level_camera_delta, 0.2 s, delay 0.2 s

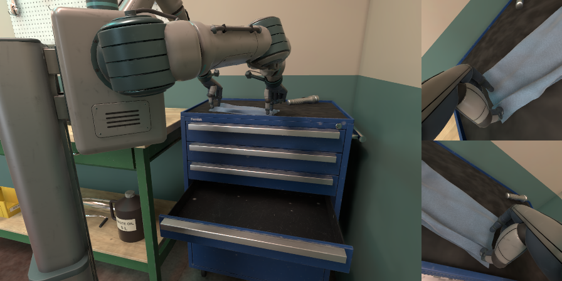R 242 194 1017, -4 99 14, 49 -10 86, 20, tips 15 21 122, 15 75 123, 7 36 87, -8 32 79, -18 32 70. L 20 194 1158, -1 100 -1, -57 -1 -82, 19, tips 15 -21 122, 15 -74 123, 6 -37 87, -9 -31 78, -18 -32 70. Camera 606, -1 30 95, 100 2 0

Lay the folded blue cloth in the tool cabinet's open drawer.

R501509502493499504501t500500500i500500500m500500500r500500499l500500501 L500509501500500500501t500500500i500500500m500500500r500500499l501500501
